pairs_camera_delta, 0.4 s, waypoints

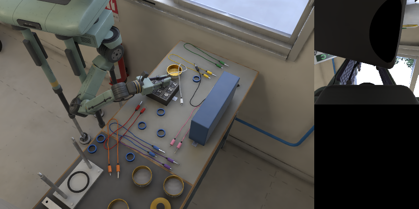R 41 -126 1293, 86 -27 43, -48 -72 51, 21. Base. Camera 1963, -3 -57 -82

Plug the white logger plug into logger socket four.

position x=-18 y=-7 z=-31 rotation rx=-4.9 ry=-2.1 rz=+0.7 | base forward=+0 left=+0 turn_left=+0.0
